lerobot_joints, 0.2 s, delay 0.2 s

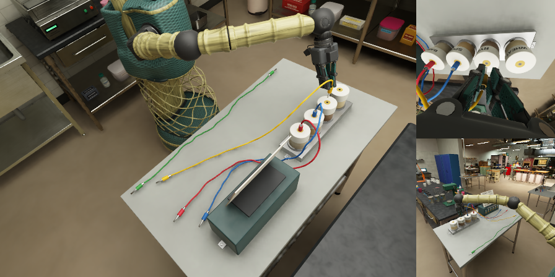R joints 115 20 67 58 92 84 -111, 1026 -199 200, 34 -27 -90, 58 81 -2, 14. Torso joints 479. Camera 1136 -1063 968, -41 45 -79, 85 51 -15
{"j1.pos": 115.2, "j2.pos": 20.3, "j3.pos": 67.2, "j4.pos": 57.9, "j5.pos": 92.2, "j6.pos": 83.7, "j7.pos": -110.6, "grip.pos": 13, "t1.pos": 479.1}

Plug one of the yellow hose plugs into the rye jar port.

{"j1.pos": 115.0, "j2.pos": 20.4, "j3.pos": 66.7, "j4.pos": 58.3, "j5.pos": 91.4, "j6.pos": 83.0, "j7.pos": -110.7, "grip.pos": 0, "t1.pos": 479.1}
